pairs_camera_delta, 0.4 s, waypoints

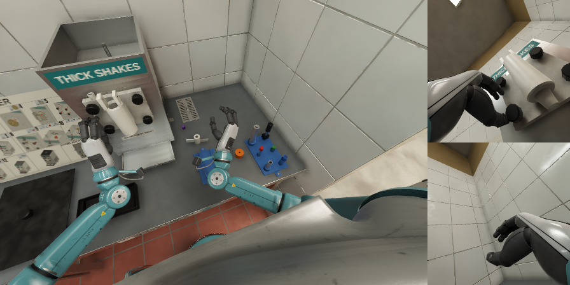R 16 -98 566, -35 -77 53, 72 -59 -38, 35, tips 15 22 125, 24 72 126, 7 72 125. L -358 -50 495, -35 -77 54, 8 55 83, 41, tips 7 -16 124, 24 -72 125, 7 -72 125. Base. Camera 1344, 0 -57 -82

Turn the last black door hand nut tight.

R: position x=+0 y=+0 z=+0 grip=-1 thumb thumb_x=+0 thumb_y=+0 thumb_z=+0 index index_x=+0 index_y=+0 index_z=+0 middle middle_x=+0 middle_y=+0 middle_z=+0 | L: position x=+19 y=-6 z=+3 rotation rx=+0.3 ry=+0.3 rz=+0.0 grip=-9 thumb thumb_x=+11 thumb_y=-10 thumb_z=-1 index index_x=+0 index_y=+1 index_z=+0 middle middle_x=+0 middle_y=+0 middle_z=+0
